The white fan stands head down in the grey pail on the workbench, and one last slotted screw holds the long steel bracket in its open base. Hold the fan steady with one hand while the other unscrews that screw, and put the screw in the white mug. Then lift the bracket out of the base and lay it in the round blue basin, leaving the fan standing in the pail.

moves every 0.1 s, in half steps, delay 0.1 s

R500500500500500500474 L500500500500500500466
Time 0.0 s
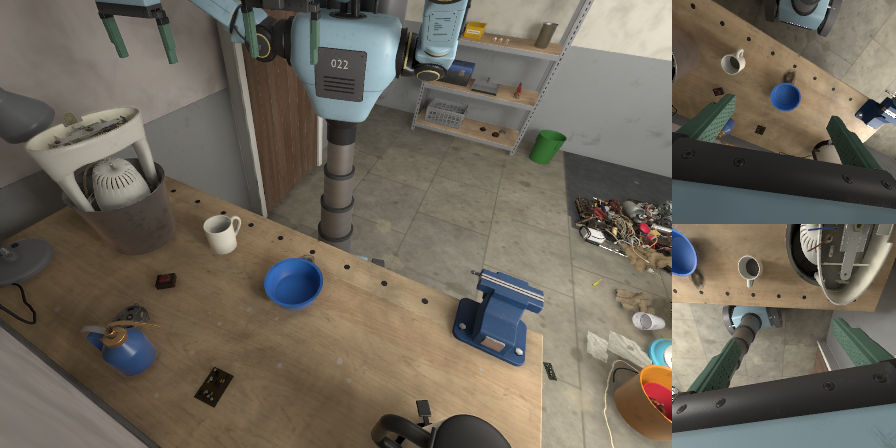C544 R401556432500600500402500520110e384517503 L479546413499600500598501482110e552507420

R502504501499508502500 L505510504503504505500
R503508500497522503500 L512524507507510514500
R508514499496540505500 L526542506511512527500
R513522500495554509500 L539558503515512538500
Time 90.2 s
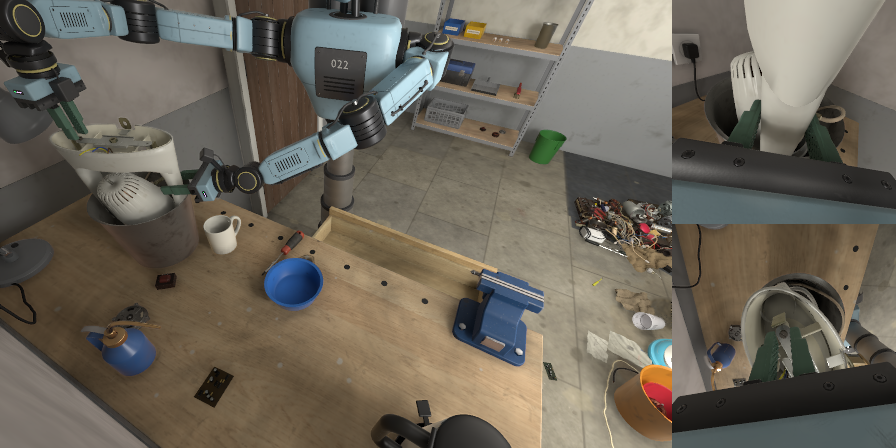C544 R364588402499600503549498587016e379545472 L401619403401514501500499600049e522580417

R500500500497608503500
R500500500497608503500
R500500500497600503500e500496503
R500500500497566503500
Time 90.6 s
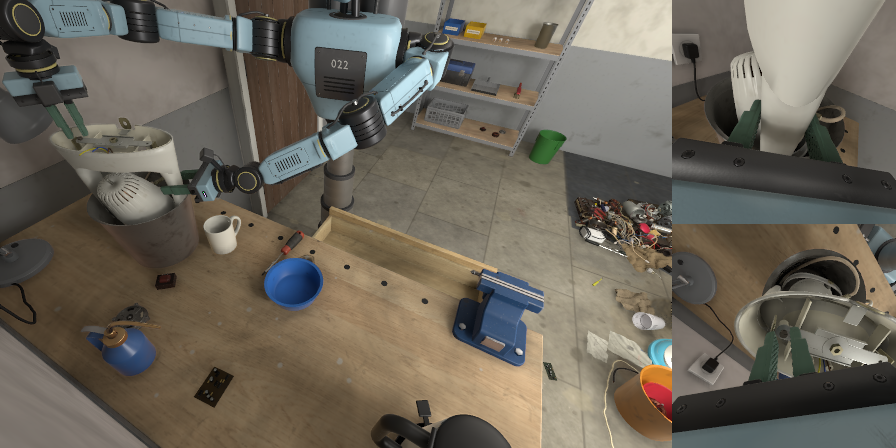C544 R364588402499600503596500528016e379546472 L401619403401514501500499600049e522580417

R500500500
hold
hold
R498504499
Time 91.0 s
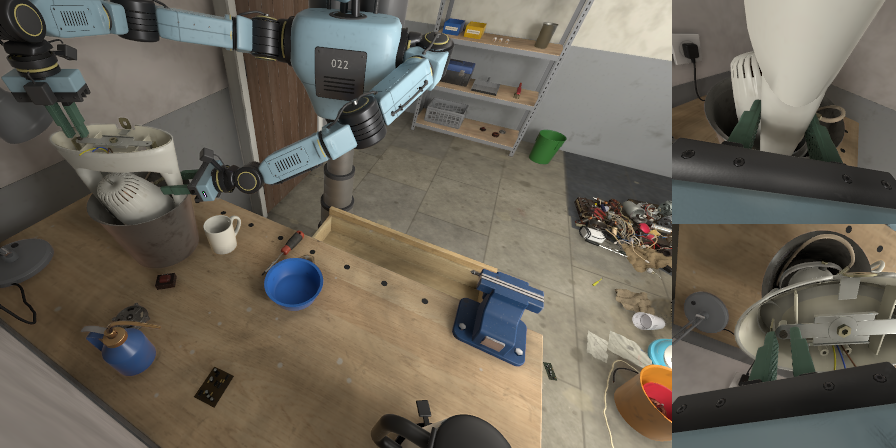C544 R364588402499600502598501517016e379545473 L401619403401514501500499600049e522580417

R498508499
R500508500
R500508500
hold
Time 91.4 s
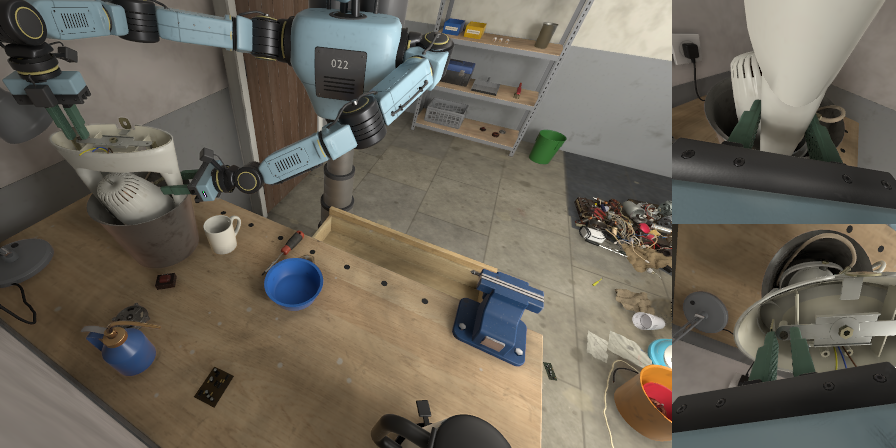C544 R364589402499600502598501518016e378546473 L401619403401514501500499600049e522580417

hold
hold
R499500502501500498497
hold
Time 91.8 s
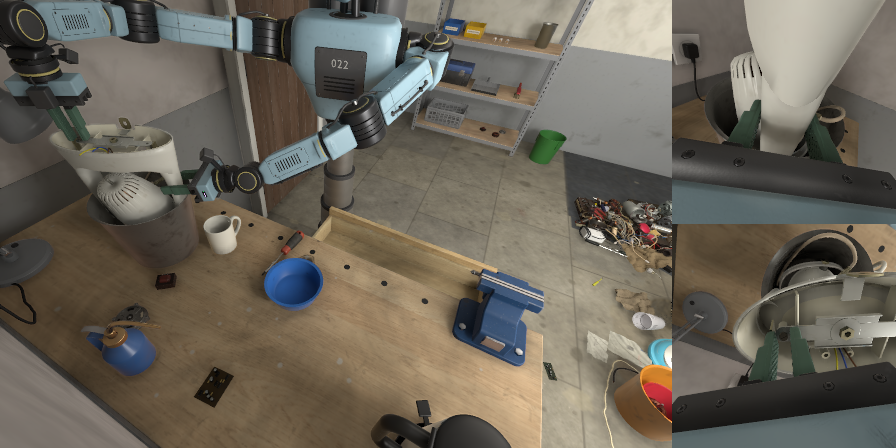C544 R364589402499600502598501518015e378546473 L401619403401514501500499600049e522580417

R500502500500500500497
hold
R500500500500500500497
hold
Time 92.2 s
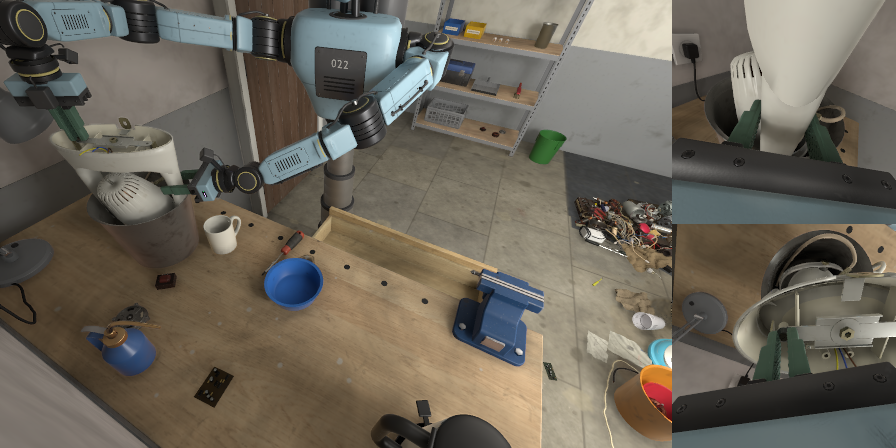C544 R364590402499600502598501518009e378546473 L401619403401514501500499600049e522580417

hold
hold
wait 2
R500500500501456498500
R500500500503412497500
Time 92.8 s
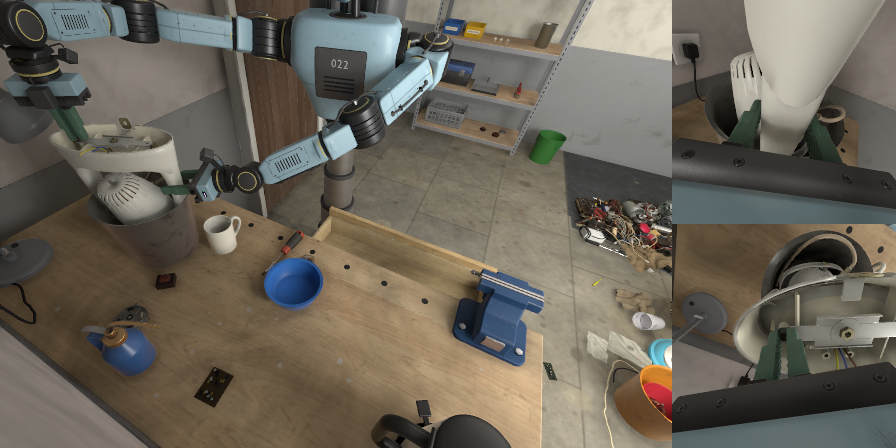C544 R364589402499600503598501521009e378546472 L401619403401514501500499600049e522580417

R500500500503392497500e500498500
R500500500503390497500
R500500500503392497500
R500500500503392497500
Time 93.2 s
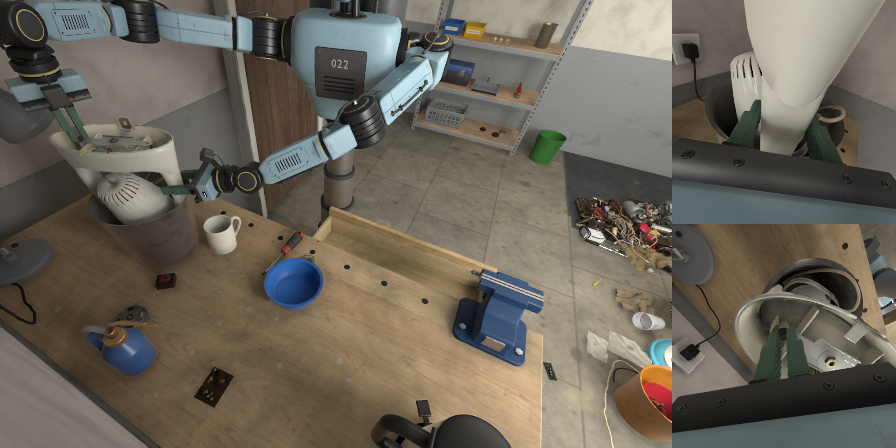C544 R364589402499600503555498584009e378546472 L401619403401514501500499600049e522580418

R498500499503390497500e500500500
R498500499503390497500
R498500499503392497500
R498500499503390497500e500500500
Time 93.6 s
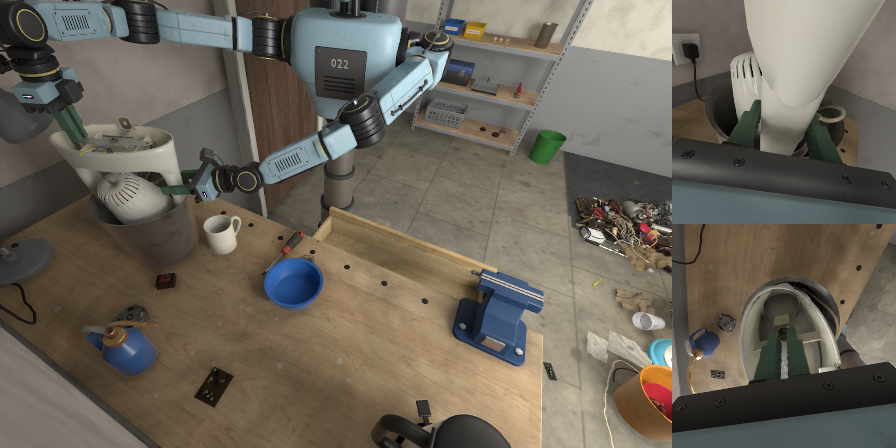C544 R364589402498600502478497598009e378547473 L401619403401514500500499600049e522580418

R498500499503390497500
R500500500503392497500
R500500500504392498500
R500500500504390498500e501496498
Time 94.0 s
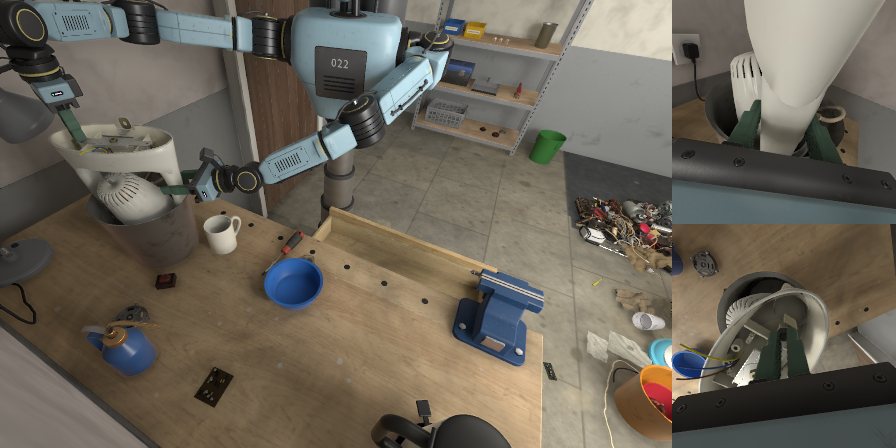C544 R364589402499600502415498552009e378547472 L401619403401514500500499600049e522580418

R500500500503390497500
R500500500503390497500
R498502499503392497500
R500502500503392497500e500496500
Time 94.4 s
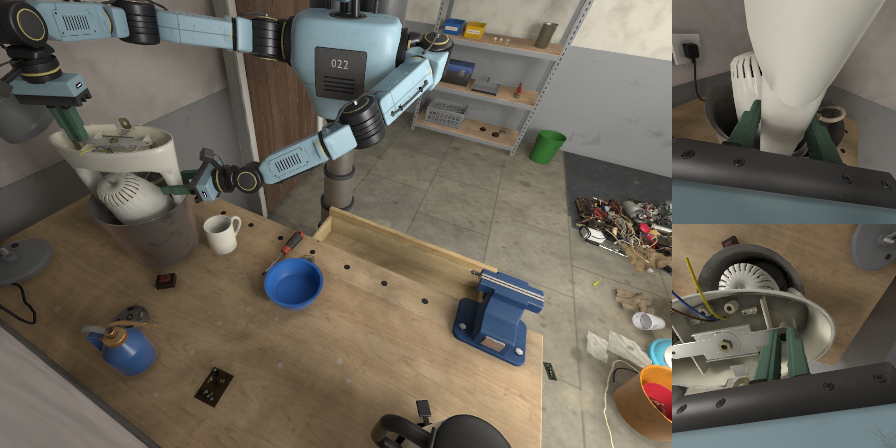C544 R364589402498600502403499474009e378548473 L401619403401514500500499600049e522580417

R500500500503390497500
R500500500503392497500
R501500498503392497500
R501500498503392497500
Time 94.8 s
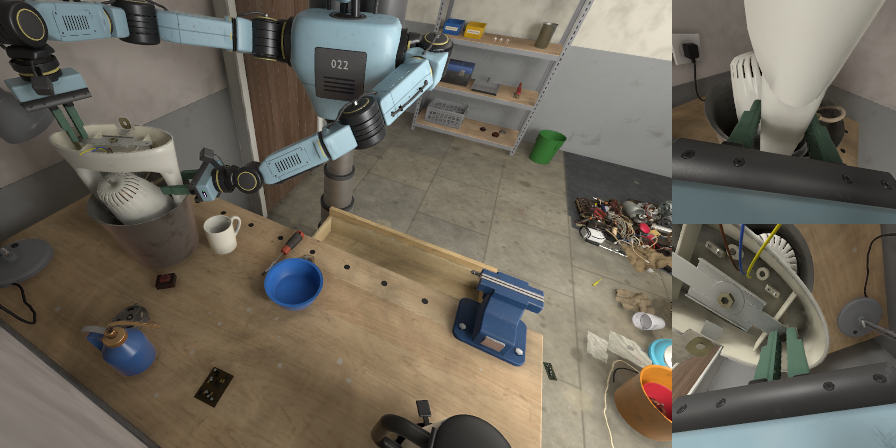C544 R364589402499600502451501413009e378548473 L401619403401514500500499600049e522580417

R500500500503390497500e500498500
R500500500503390497500
R501500498503392497500
R500502500503392497500
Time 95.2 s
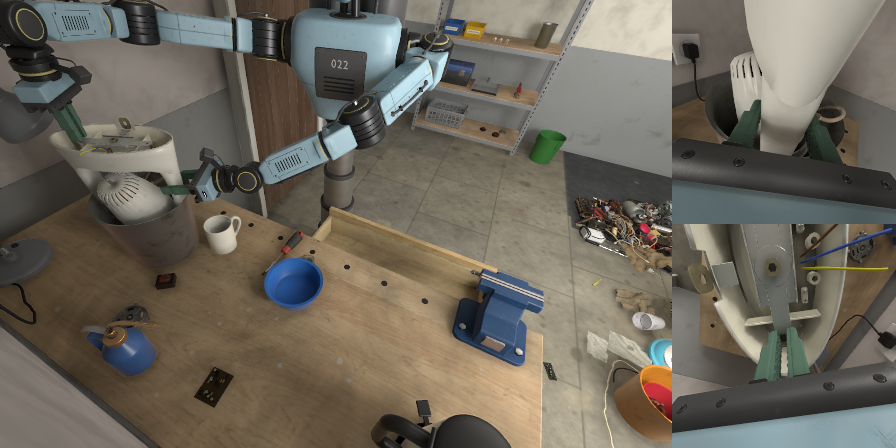C544 R364589402499600502529502404009e378548472 L401619403401514500500499600049e522580417

R500500500503392497500e500498500
R500500500503398497500
R501498498501434498500
R500496500
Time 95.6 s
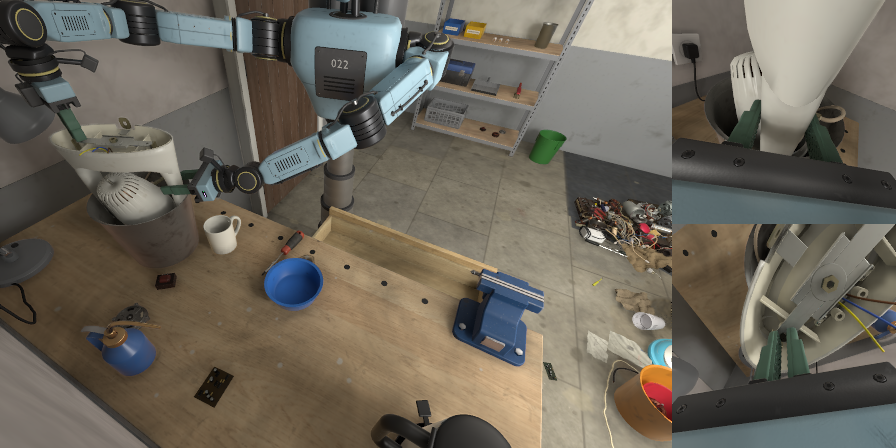C544 R364589402499600502586502449009e378548472 L401619403401514500500499600049e522580418

R500496500
hold
R500500500500500500500
hold
R500498500 L500500500498500499531
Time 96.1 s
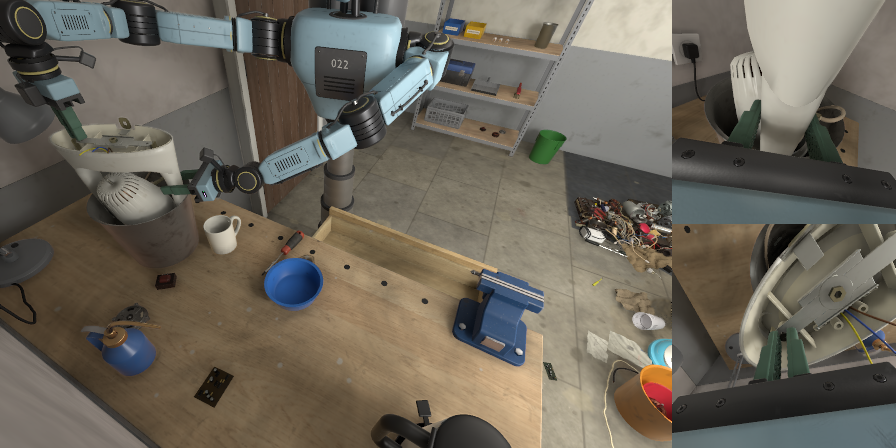C544 R364589402499600502588502453009e378548472 L401619403401514500500499600049e522580418

R500490500
R500480500
R500474500
R501472498500502500500
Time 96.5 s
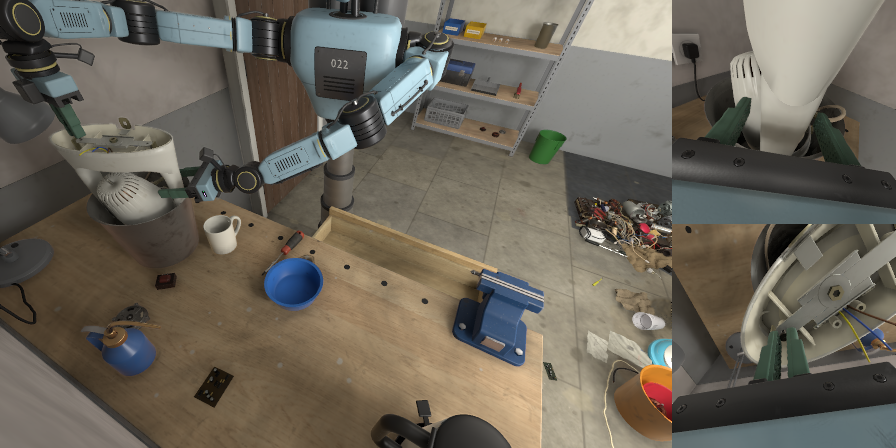C544 R364586402499600502588502453009e379546472 L401619403401515500500500600080e522580417

R507474495500506500500
R515476494497512500500
R529478490496526502500
R541480488493538502500
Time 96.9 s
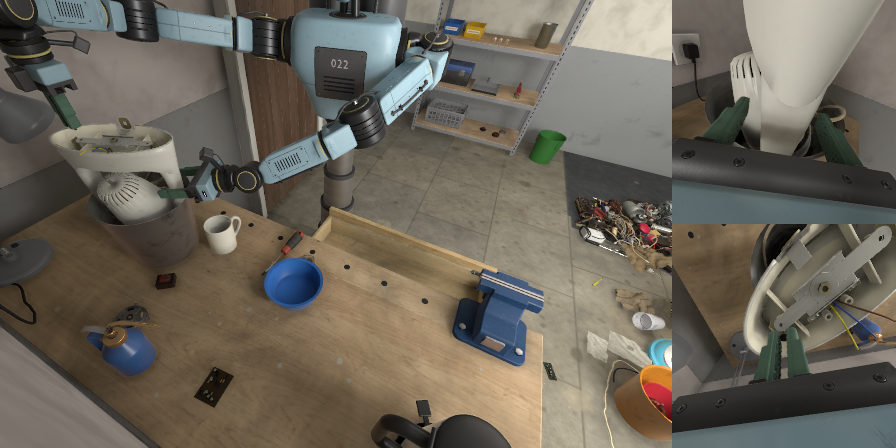C544 R366580401499600501585502447009e379545471 L401619402401515500500500600080e522580417

R555478481490548502500e503486503 L503500500
R562476479487556503500e504482498 L506500499
R568474478487560503500 L517498498
R568474478487562503500 L531496500
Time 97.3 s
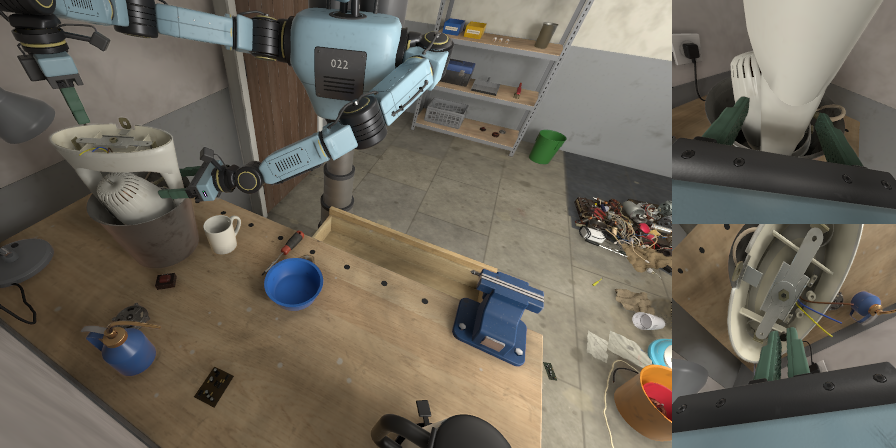C544 R378576397496600495560498420009e380542470 L402619403401515500500500600080e524580416

R566476480487562503500 L555494499
R562482484489560501500 L572492500
R547490490491548498500 L566494502503498497500e595578485
R534496494494534498500 L548496508502498494500e579620524
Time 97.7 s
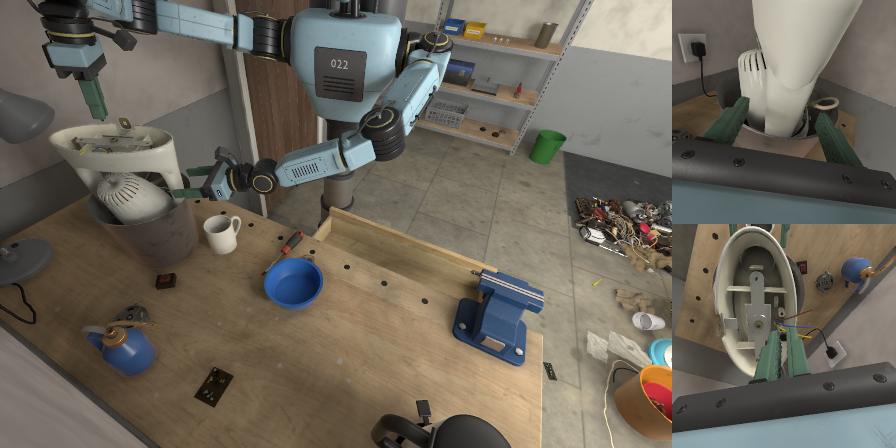C544 R391571393491599490520492402009e382540468 L414617402401515500500500600080e541589410

R523500498494526498500 L543502499502496491500e559616541
R520500498496524499500 L545502493500494490500e546576533
R525498498496526499500 L549506491502492488500
R539502496491538498500e505490494 L569518492505484475500
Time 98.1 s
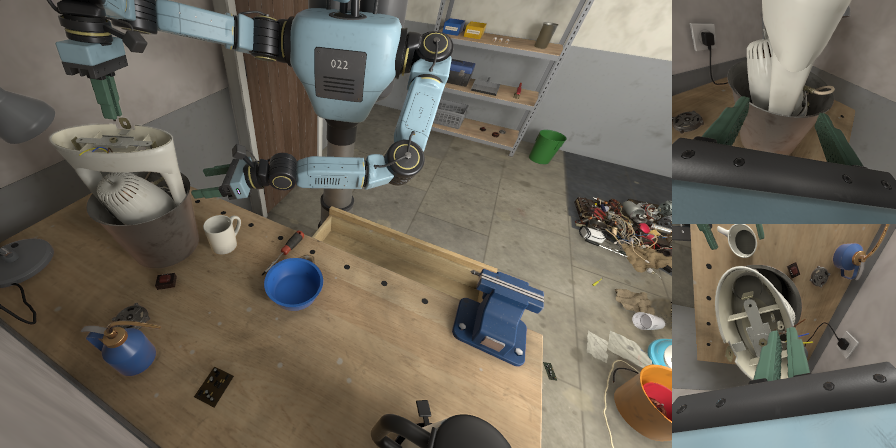C544 R397571393490599488500488401009e383539466 L424618402403522497496498600080e553608416

R550506500487552497500e504490498 L594532490508476460500
R553508502485560496500 L608538486508470452500
R553512505487562494500 L612542484511468449500
R550518505487562494500 L611544485514468449500
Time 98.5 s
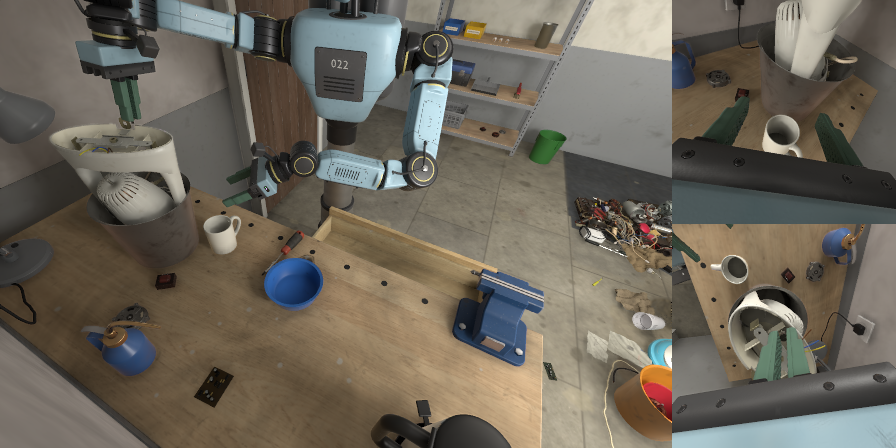C544 R407572393486598484462480410009e384538465 L445625400415550482478497597080e564615420

R549522507485560493500 L608544488515468450500
R549524510485560493500 L604548493520468451500
R548526511486560491500e506498489 L598550495525466454500
R545530511485562490500e507498488 L589554496530464457500
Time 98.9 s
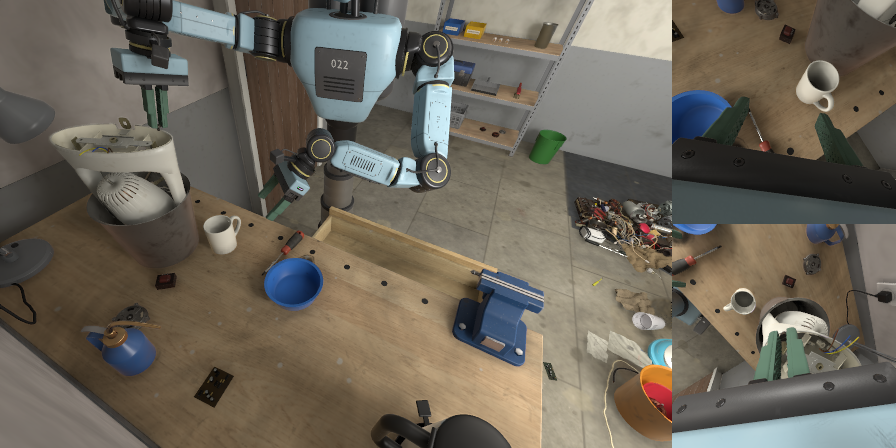C544 R418577394483597481426474437009e385538463 L468635397444578473454497589080e570614419

R542534512485562490500e506500489 L584554499532464459500
R540538515486560491500e509500486 L581554502533464460500
R537542515485560493500e508506484 L580550504533464460500e498492493
R534546515485560493500e508512481 L576546503531466463500e502486488
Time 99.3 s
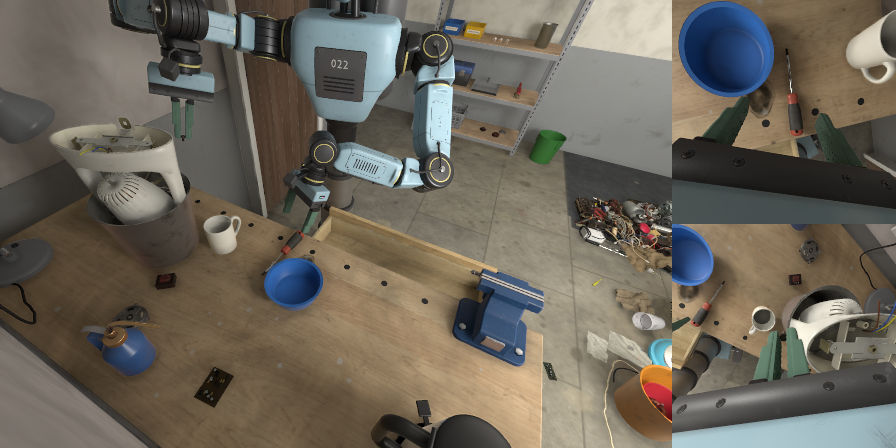C544 R428585397478595479404475484009e387538460 L488647397480597486428495569080e570613418

R530554514486562491500e509516479 L566540502527470468500e506482484
R523564514488562490500e508520481 L548530501520478475500e506480484
R515572513486560491500 L533520501513486485500e503486490
R506586515488560493500 L517508501506492492500
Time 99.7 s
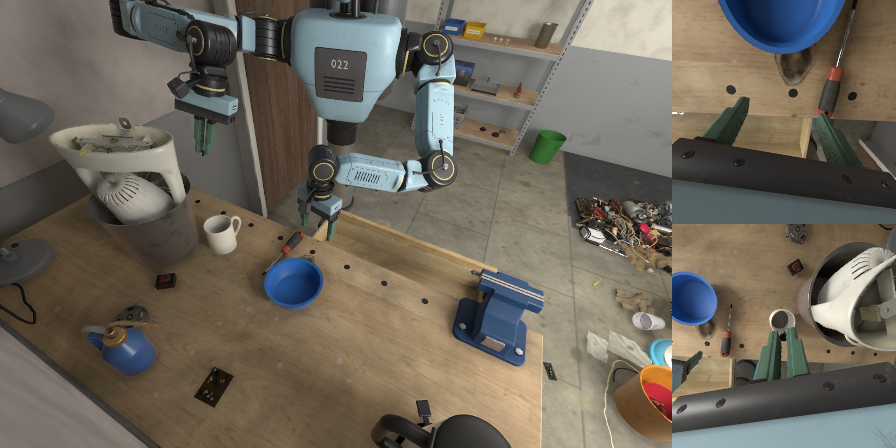C544 R432597400475595480405480525009e388542456 L498654398498600498417499556080e572610415

R499596517489558491500
R492604516489558491500 L500500500
R489606517489558491500
R487606515491556492500e498552496
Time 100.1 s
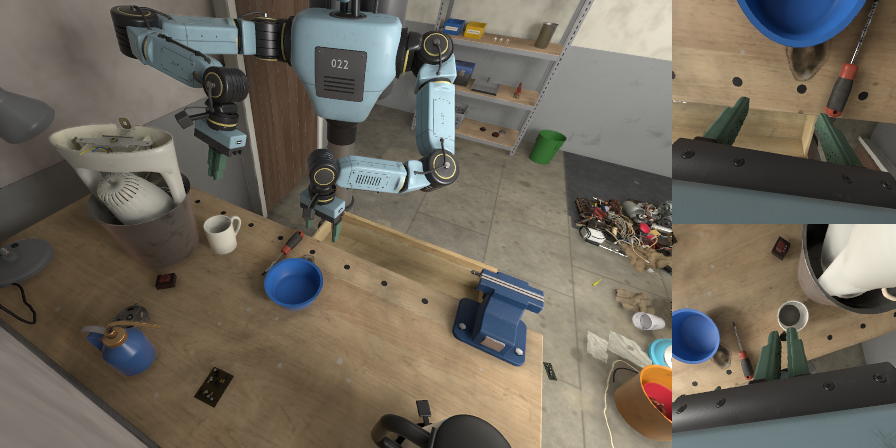C544 R432618403472595484424488564009e388554454 L500654398500600500416500554080e572610415

R490606515491554492500e501548496 Le502502501
R491598514491550492500e504546495
R493586512491546492500
R492564509494534495500
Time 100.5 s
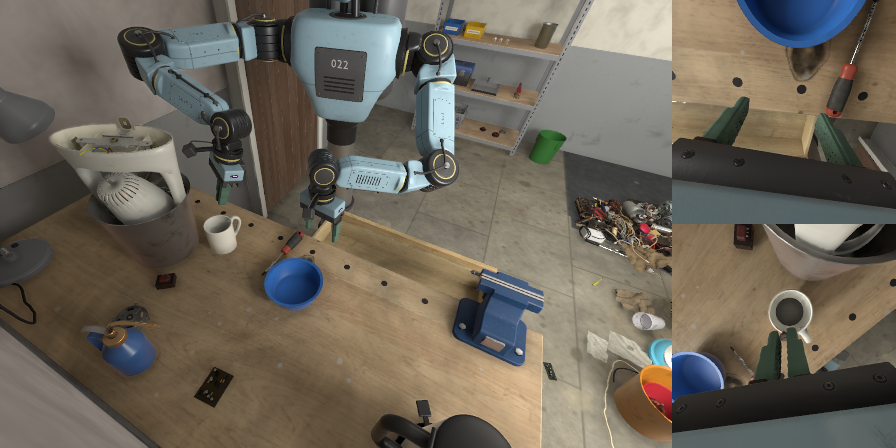C544 R429640406472595489454496589009e388564453 L500654398500600500416500554080e572610416

R495542506495522496500
R497520503498512499500
hold
R502500501500500500500
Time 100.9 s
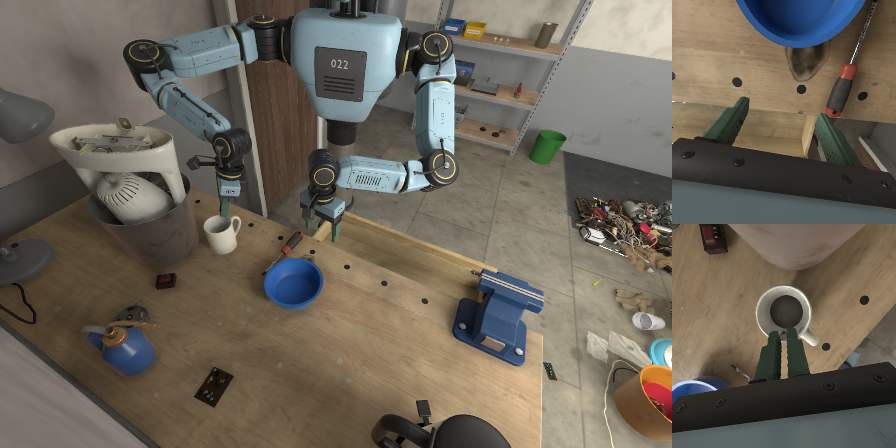C544 R428648407472596491468499595009e388567453 L500654398500600500416500554080e572610416

hold
R498502499
R494514498
R488530498
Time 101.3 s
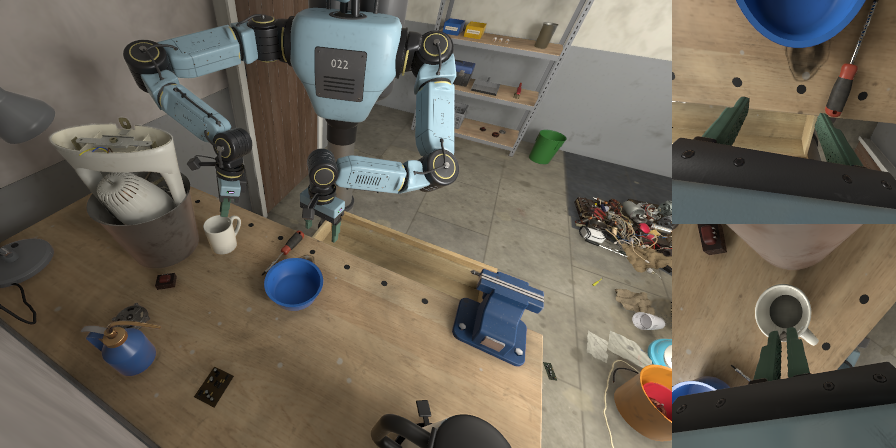C544 R428648407472596491467500595009e388568453 L500654398500600500416500554080e572610416

R483540499
R483544496
R484546497
R488544495
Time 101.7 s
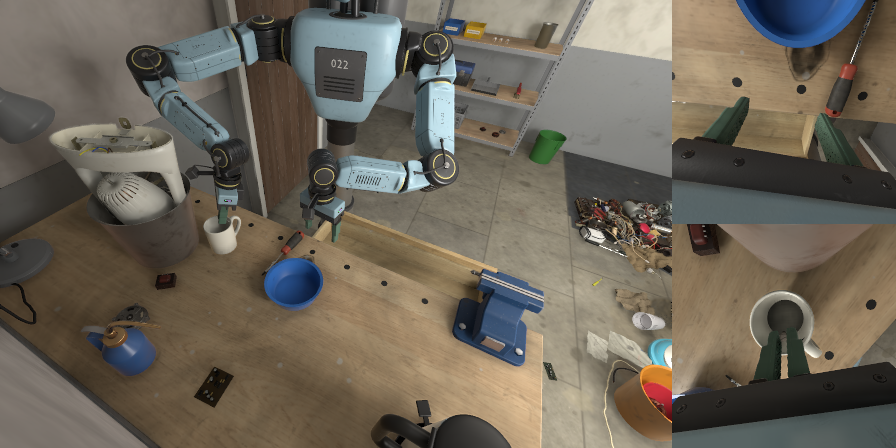C544 R425657407472596491468499595009e389573454 L500654398500600500416500554080e572610416

R488544495e507514495
R488544495
R488542495
R488544495
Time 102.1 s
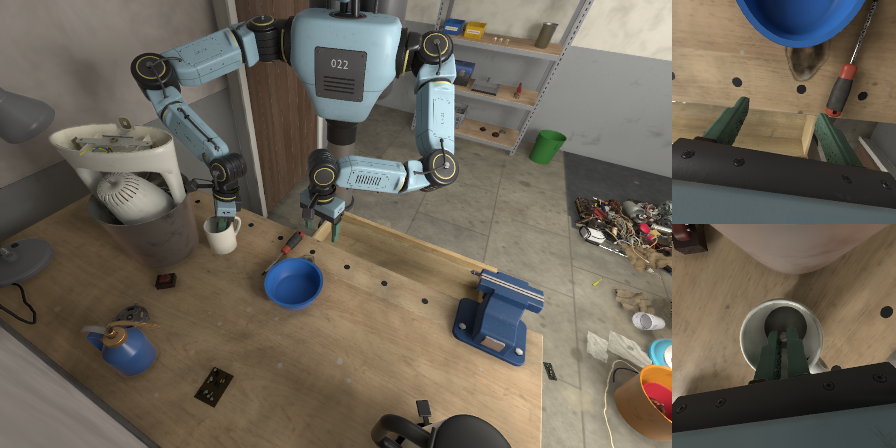C544 R422667406472596491468499595009e390576453 L500654398500600500416500554080e572610416

R488538495
R493530496
R496518499
hold
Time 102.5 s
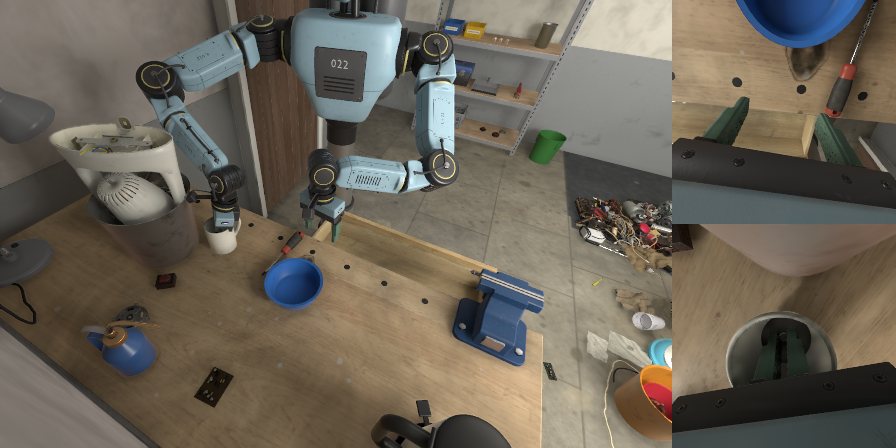C544 R420674405472596491468499595009e391580453 L500654398500600500416500554080e572610416

hold
hold
R498498499500500500511
hold
R500500500
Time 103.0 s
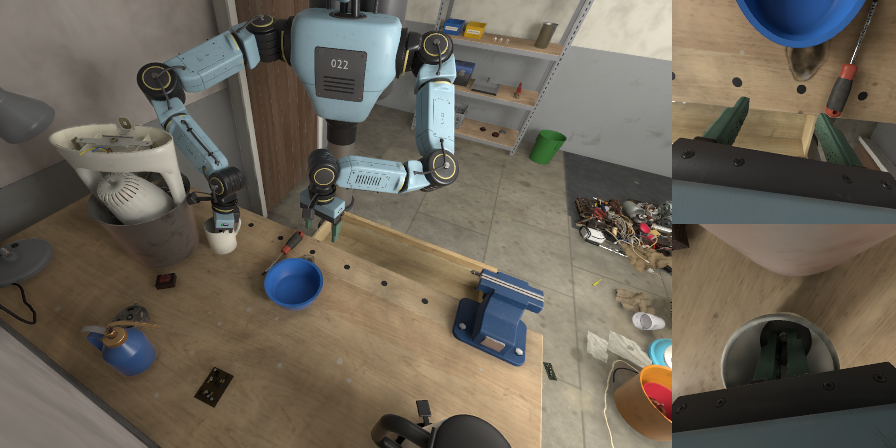C544 R420674405472596491467500595020e391580453 L500654398500600500416500554080e572610416

hold
hold
hold
hold
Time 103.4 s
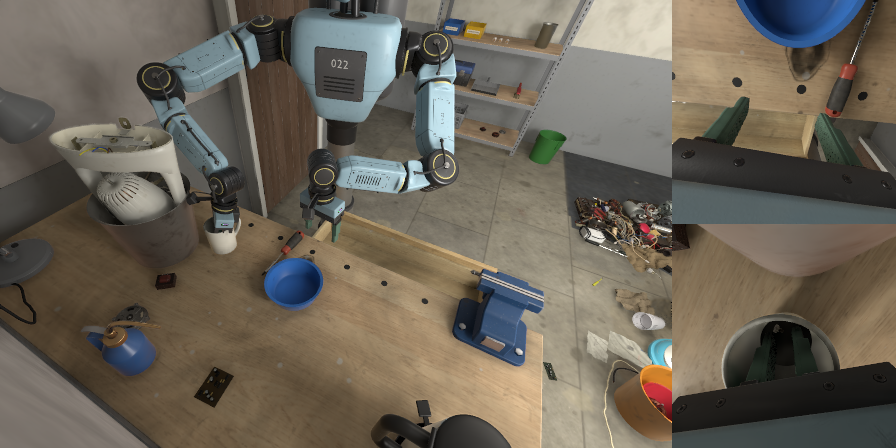C544 R420674405472596491468500595020e391580453 L500654398500600500416500554080e572610416

hold
R504482501 L497500500500500500474
R510462503
R516438506e489464501 L497500500
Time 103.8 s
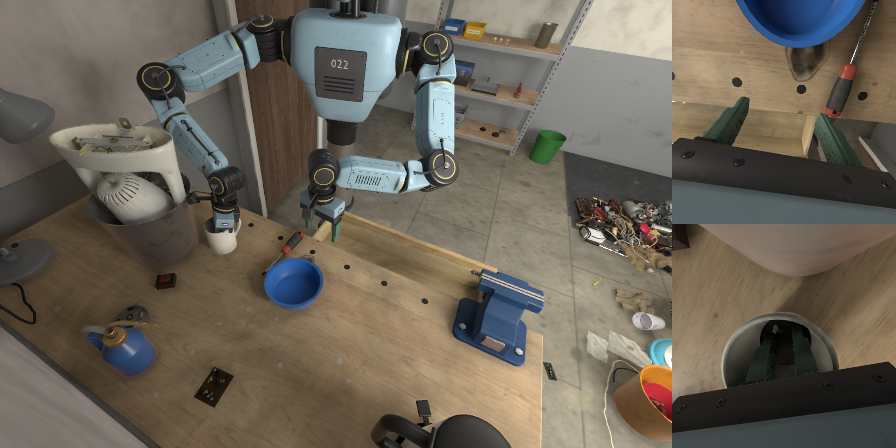C544 R421671405472596491467500595020e391578453 L500654398500600500416500554069e571610415

R522420508 L497500500
R524404509503496500500 L496500502
R522398511507492501500 L496500502
R515394513514486501500e492442501 L496500502
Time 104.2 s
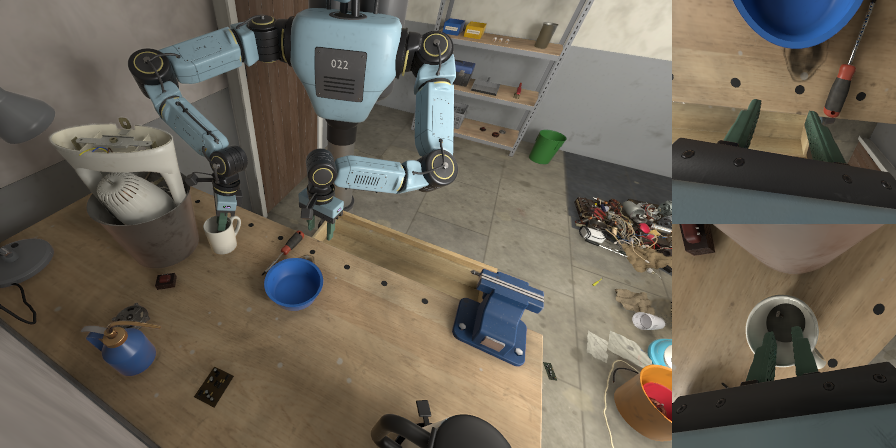C544 R425654407473596491465499594020e388569454 L499654398500600500416500554054e571610415

R510394513522478502500 L497500500
R508392512524474502500 L496500499
R505392512527472502500 L494500501
R500392513526470500500 L486504504
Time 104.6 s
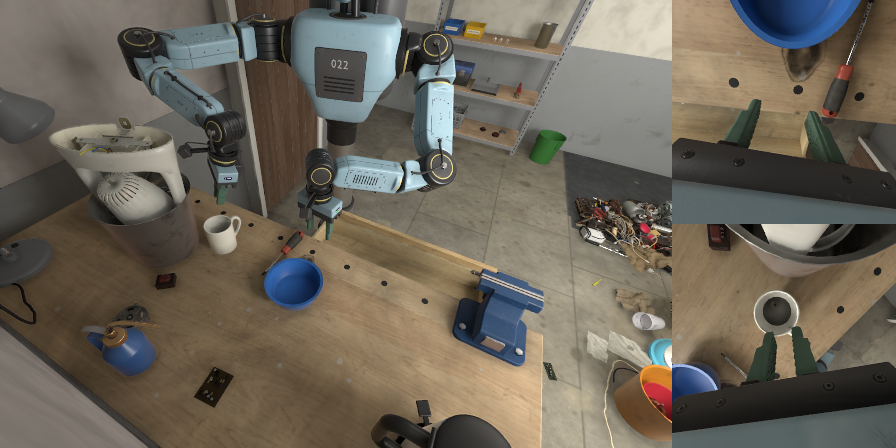C544 R428630410473596501451485586020e387557454 L498654398500600500416500554054e570610415

R494392513521468499500 L475510505500498500500
R487394515517466498500e495446519 L453518510500494500500
R480396515511466496500 L432526516500492500500
R473398514505466494500 L421532520500492500500
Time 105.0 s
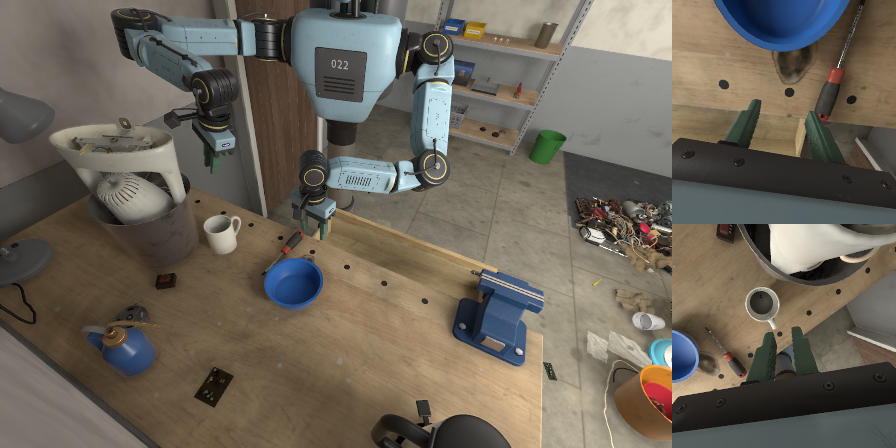C544 R427607413473596508431475568020e385546459 L490657400500600500414500552054e561611417

R463402513501464493500 L421532520500492500500
R449408505500460490500 L435524516499494502500
R436422496500458487500 L457516511499496502500
R420444483501460486500 L479508503
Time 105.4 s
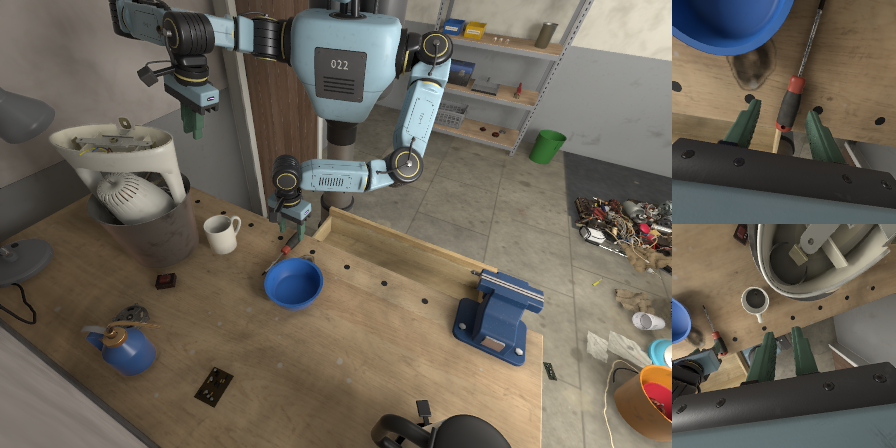C544 R417587415478598501413480546020e380543471 L476663404500600500412500547054e547611420

R411466473503462484500 L494504501
R403484464506464484500
R403496461506464487500e496502507 L500500500
R411502463505468488500
